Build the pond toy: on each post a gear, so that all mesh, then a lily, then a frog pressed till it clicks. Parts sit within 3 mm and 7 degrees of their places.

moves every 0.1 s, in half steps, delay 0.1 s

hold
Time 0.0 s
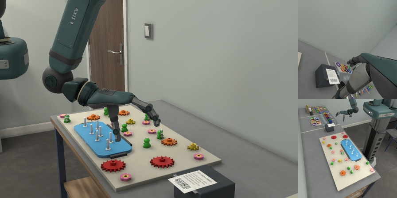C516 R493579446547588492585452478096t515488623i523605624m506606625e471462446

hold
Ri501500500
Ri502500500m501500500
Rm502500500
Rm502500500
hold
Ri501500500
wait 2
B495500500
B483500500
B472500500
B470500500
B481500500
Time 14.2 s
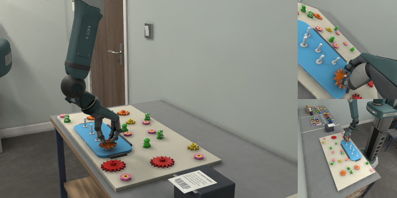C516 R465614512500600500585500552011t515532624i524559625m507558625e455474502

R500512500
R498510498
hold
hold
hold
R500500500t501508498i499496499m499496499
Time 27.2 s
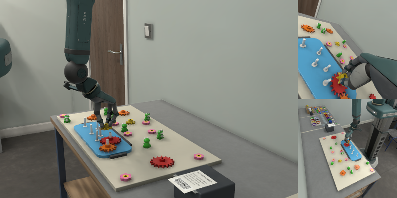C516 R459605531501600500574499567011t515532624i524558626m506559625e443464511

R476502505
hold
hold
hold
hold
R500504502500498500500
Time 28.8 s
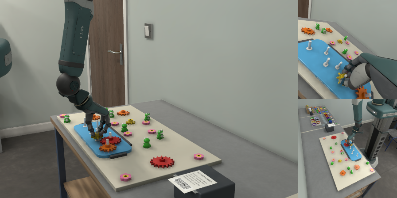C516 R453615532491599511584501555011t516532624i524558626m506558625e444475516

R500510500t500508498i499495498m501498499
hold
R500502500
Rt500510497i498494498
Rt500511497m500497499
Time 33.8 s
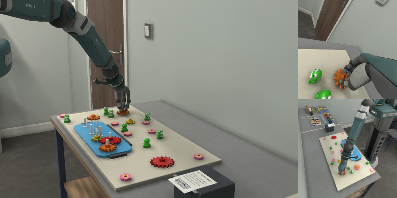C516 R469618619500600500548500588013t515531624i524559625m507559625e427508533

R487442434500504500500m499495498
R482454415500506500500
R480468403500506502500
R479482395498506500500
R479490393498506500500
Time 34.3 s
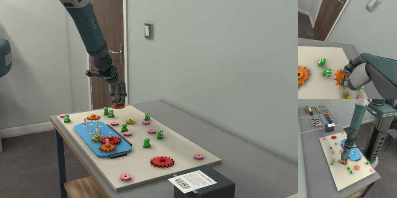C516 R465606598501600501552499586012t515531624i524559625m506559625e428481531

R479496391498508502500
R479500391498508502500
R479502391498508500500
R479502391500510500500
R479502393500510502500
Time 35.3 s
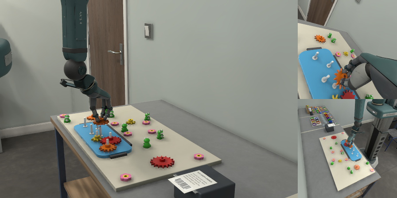C516 R454605545500600501565499576012t515531624i524559625m506559625e436465519

R500502492
hold
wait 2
R500504498
R500508498500502500500
R500512498
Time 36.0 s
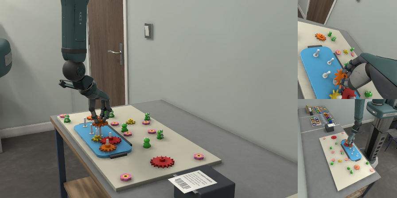C516 R454606543500600500565500576012t515531624i524559625m506559625e437465518

R500514500500502500500
R500520500504508504500
R502524500506516508500
R504526498508518510500
R502526498508518508500
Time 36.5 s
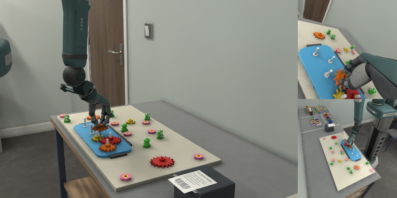C516 R454611543497600503570500571012t515531624i524559625m506559625e439470519

R502522498
R502518500502504502500
R500514500
R500510500t500510497m500496499
hold
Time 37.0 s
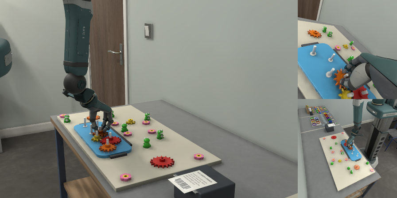C516 R454616543493599507576501565012t515531624i524559625m506558625e440476520

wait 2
Rt500505499i500498500m500498500
R500500500t500501500i500501500m500501500
R500498500t500498500i500502500m500502500
R500492500498498500500t500496500i500504500m500504500
R500476502496490496500t500490500i500511500m500513500
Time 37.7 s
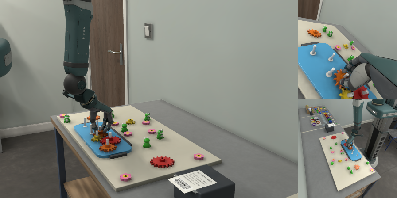C516 R454617543493600507576501565015t515530624i524560625m506560625e441476520

R502460508494482490500t500490500i500512500m500513500
R515456529492480490500t500494500
R530460555492482492500
R543476576496488496500
R552492590498492498500
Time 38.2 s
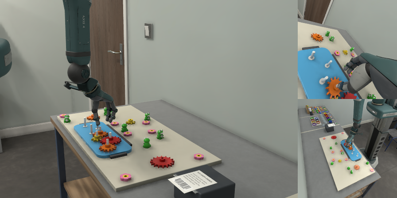C516 R458607549499600501566500575038t515520624i524573625m506573625e437467519

R554500592
R554504592502496500500
R554510590
R552516586502498500500
R545524572500498500500
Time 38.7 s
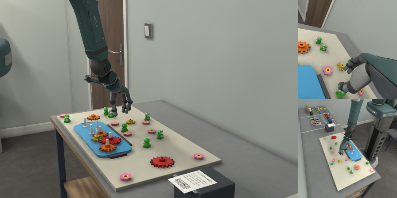C516 R472608574500600500562500578039t515520624i524573625m506574625e436474523

R534532557
R520530535
R507522514502500498500
R502510502
hold
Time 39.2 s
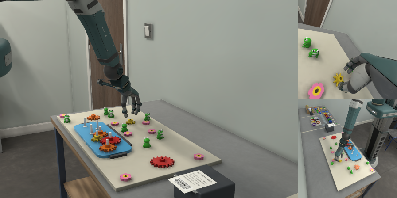C516 R480615587499600500562501579039t515520624i524573625m506574625e437487526

hold
hold
R500512500t500506500i500495500m500495500
R498524498
R500524498t500506500i500495500m500495500
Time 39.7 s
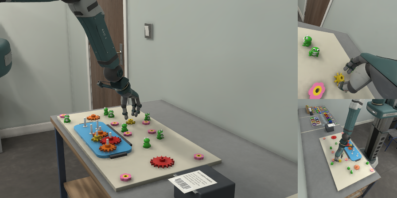C516 R480617587500600500562500579033t515523624i524571625m506571625e438488526

R500518500t500505500i500495500m500495500
R500510500t500504500i500495500m500495500
Rt500504500i500495500m500495500
R500502500t500504500i500495500m500495500
Rt500504500i500495500m500495500
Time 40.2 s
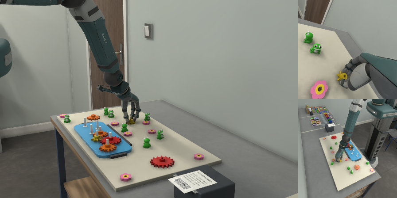C516 R480620587500600500562500579018t515530624i524563626m506563625e438492526

Rt500505500i500494500m500495500
Rt499500500i500494500m500499500
Rt500504499i499498499m500499499
Rt501509497i499498498m500497498
R500498498t501508498i499500499m500498499
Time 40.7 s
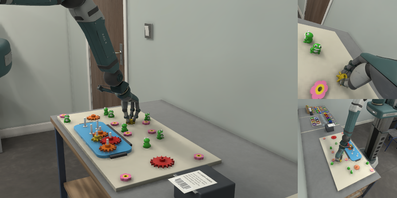C516 R480620587500600500562500579013t515531625i524558626m506560625e438492526

R498480496i499498499m500497499
R492460492t501507498i499496499
R475446475500498500500
R456442454
R441454438t501508498m500496498
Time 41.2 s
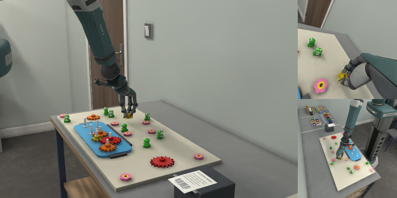C516 R476611583500600500561499579012t515533624i524560626m506560625e437483525

R433470429500498500500i499495498m500495498
R429484425t502510497i499494498
R427492423498498502500
R427496423498498502500
R429500425498496500500
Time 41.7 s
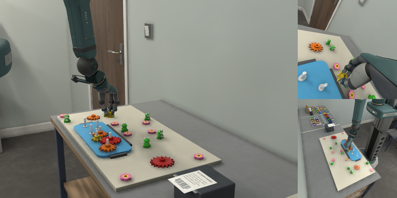C516 R458605563500600501560499580011t516533624i524559625m506560625e433467522

R437502437
R450504450500498500500
R469504469
R487502487
R496500496
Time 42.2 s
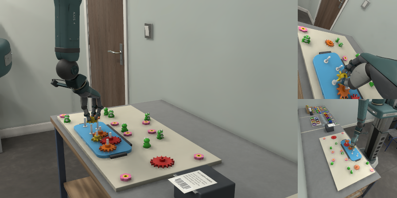C516 R445605550500600501558499582011t516533624i524559625m506560625e431465523

hold
R500500500
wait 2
R500506498498500500500
R498510498
R498512498
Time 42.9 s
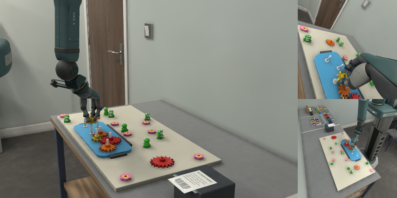C516 R445606549500600500558500582011t516533624i524559625m506560625e431465523

R500514500500498500500
R498516500496492496500
R498516502494484490500
R498516502491478488500
R496518500491478488500
